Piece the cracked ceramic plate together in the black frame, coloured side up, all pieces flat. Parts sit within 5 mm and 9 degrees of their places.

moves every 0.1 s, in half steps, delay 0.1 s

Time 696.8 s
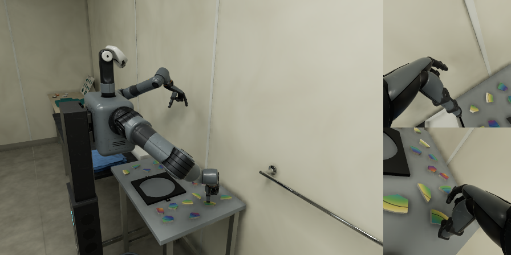C521 R533707535500600501526499597028t517516609i527576609m506544574r487540567e495608445 L483608641500600500415500447071t517513622i529395624m506456575r487460567e387603660

R499510497t500501497i500500501m500500501r500500501
R498510499r500500501
R500510500t500501499i500497499
Ri500501500
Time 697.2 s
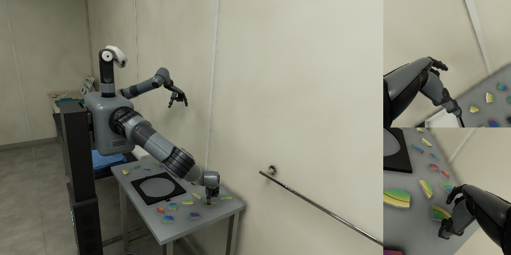C521 R533709533500600501525499597025t517517608i526574609m506544575r487540567e495609446 L483608641500600500415500447071t517513622i529395624m506456575r487460567e387603660

R500504500i500501500
hold
hold
hold
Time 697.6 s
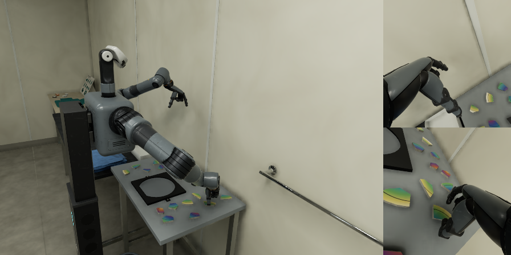C521 R533710533500600501525499597024t517518607i526574609m506544575r487540567e495609446 L483608641500600500415500447071t517513622i529395624m506456575r487460567e387603660

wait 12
R502502501
R504504501
R506508502
R506510502
R504510501
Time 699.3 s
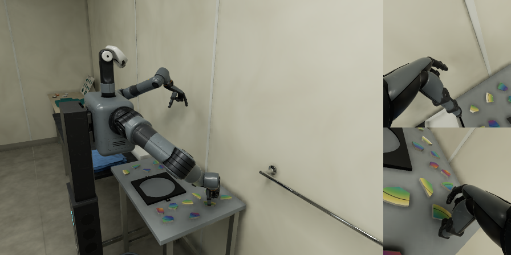C521 R534711533500600500525499597024t517518607i526574609m506544575r487540567e495610447 L483608641500600500415500447071t517513622i529395624m506456575r487460567e387603660

R502510501
R500510500
R498512499
R498512499
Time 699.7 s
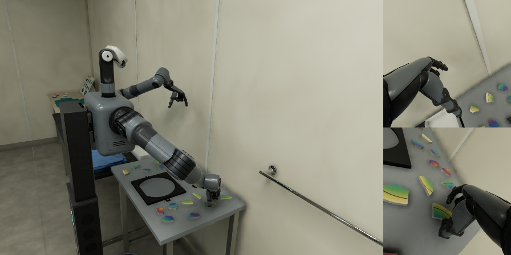C521 R534713534500600501525499597024t517518607i526574609m506544575r487540567e496612448 L483608641500600500415500447071t517513622i529395624m506456575r487460567e387603660

R500512500
R500510500
R500508500
R500508500
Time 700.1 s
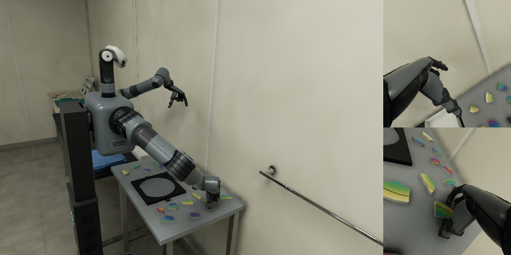C521 R534716534500600501524499597024t517518607i526574609m506544575r487540567e496613448 L483608641500600500415500447071t517513622i529395624m506456575r487460567e387603660

R500506500
R500504500
R500506500
R500506500
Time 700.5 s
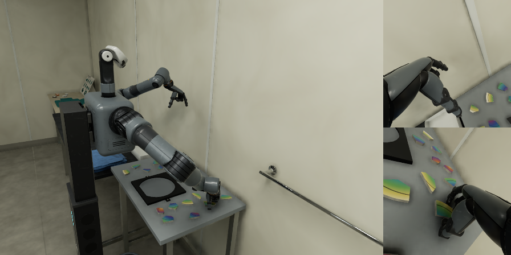C521 R534717533500600501525499597024t517518607i526574609m506544575r487540567e495614449 L483608641500600500415500447071t517513622i529395624m506456575r487460567e387603660

R500500500
hold
R500500500i500501501
hold
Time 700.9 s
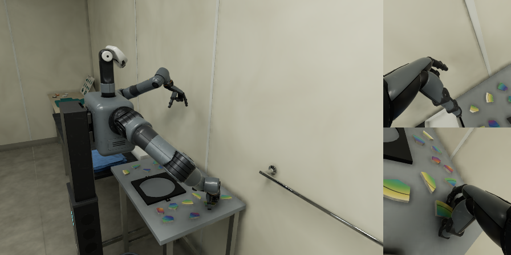C521 R534717534500600501525499597024t517518607i526574608m506544575r487540567e496614449 L483608641500600500415500447071t517513622i529395624m506456575r487460567e387603660

hold
hold
R501496498
R499490497
R501488498
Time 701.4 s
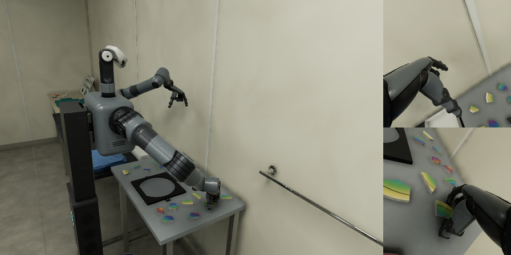C521 R534717533500600501525499597025t517518607i526575609m506544575r487540567e495614449 L483608641500600500415500447071t517513622i529395624m506456575r487460567e387603660

R501492498
hold
hold
hold
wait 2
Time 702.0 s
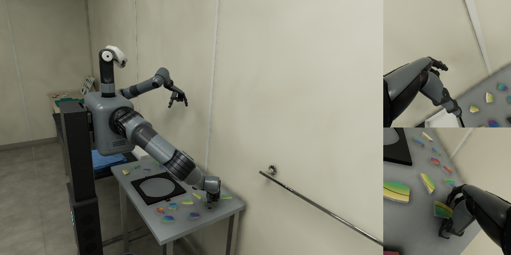C521 R534715533500600501525499597025t517518607i527575609m506544575r487540567e496613448 L483608641500600500415500447071t517513622i529395624m506456575r487460567e387603660

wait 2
Rt500505500i500495499 L497506501t500495502i499510502
R499502502 L493520500t500489502i499516500
Ri500495500 L482548502500502500500i499515498
Rt500502500i500495500 L469580503t500489500i499511492
Ri500495500 L456610504500504500500t500490495i499511485
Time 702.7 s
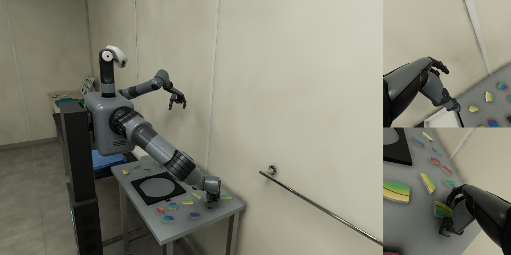C521 R534716533500600501525499597018t517523607i526570609m506544575r487540567e495613448 L481613641500600500415500448054t517504624i527411624m506456575r487460567e383604659

Rt500502500i500495500 L449628505500504500500t500490491i499510488
R498500499t500503500i500498500 L445638504500504500500t500488485i500503493
Rt500502499i500497499 L445642504500504500500t500491493i500501500
Rt501509496i499491495m500500497r500500497 L446644505500504500500t500492501i499507497m500500498r500499498
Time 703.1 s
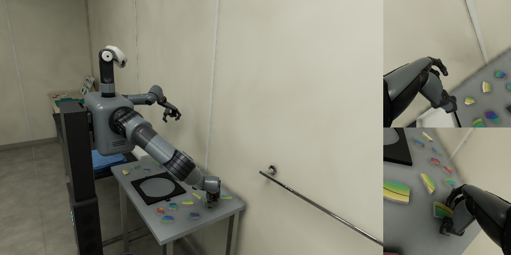C521 R534716533500600501525499597015t517524608i526566609m506544575r487540567e496613448 L471639642500600500413500450033t517489615i527423610m506456575r487460567e364611655

Rt502516494i499485492 L447644503500506500500t500499496i500501499m500500499r500499500
Rt502517493i498483491m500500497r500500497 L445642504t500498496i500502498e438522459
Rt503519493i499482491m500500497r500500497 L445644504502504501500t501493494i500505498m500500498r500500498e448528458
Rm500500497r500500497 L446644505502504501500t500501498i500498501m500500501r500501500e457536457
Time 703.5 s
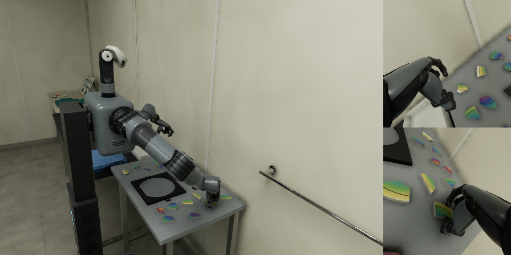C521 R534716533500600501525499597014t516525608i526566609m506544572r487540564e495613448 L461666643500600500412500453026t517483611i527426608m506456574r487459566e348617646

Rm500500497r500500497 L447642503500504500500
Rt505519492i499482490m500500497r500500497 L455626503500504500500
R500500500 L463604502500504500500
R500494500m500500497r500501497 L477570502
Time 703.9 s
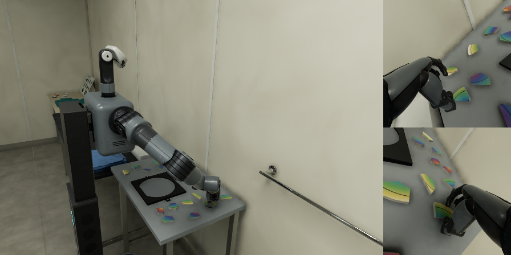C521 R534715533501600501525499597014t515525608i526565609m506544568r487540560e495613448 L449699644500600500410500456027t517483608i527424609m506456575r487460566e340625637

R500484500502498501500 L489538502
R496478502502494501500m500500497 L494514501
R488474504500486500500m500501498r500501499 L498504499
R473474504500470500500 L500500500
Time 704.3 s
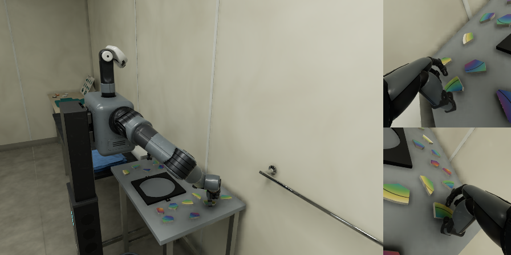C521 R534713533500600501523499597014t515524609i526565609m506544565r487541557e496610448 L446709644500600500410500457028t517484608i527423609m506456575r487460566e339629633

R460474507499454502500
R448480509499438502500e518478517
R435486512501426503500e504508508
R423492514501416503500
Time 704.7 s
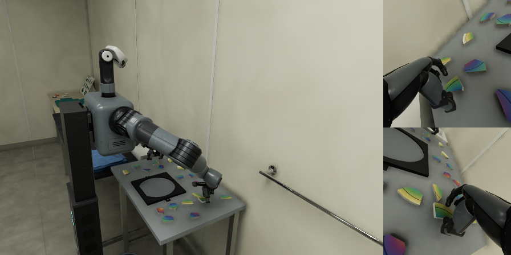C521 R527708534501600500492500600014t515524609i526565609m506545564r487542557e500602450 L446709644500600500410500457028t517484608i527423609m506456575r487460566e339629633

R419494513502408501500
R413498515501400503500
R412498516499396502500
R412500516499394502500t506520490i499483491r500501500e524530557
